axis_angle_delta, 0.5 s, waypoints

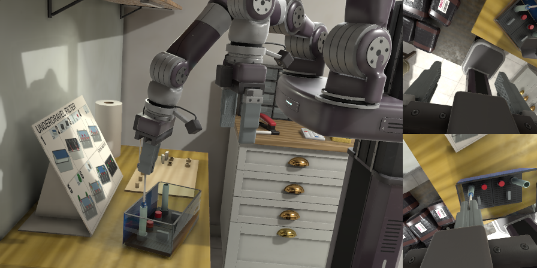R 476 182 195, 16 -5 -99, -31 -95 0, 3. L 302 302 333, -1 -1 -100, 25 -97 0, 94. Base. Camera 398 1010 519, -4 -96 -28, -100 2 9

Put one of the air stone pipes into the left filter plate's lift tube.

right position: 0.0 0.0 -3.0; gripper: 0.0
left position: 0.0 0.0 0.0
base: 0.0 0.0 0.0
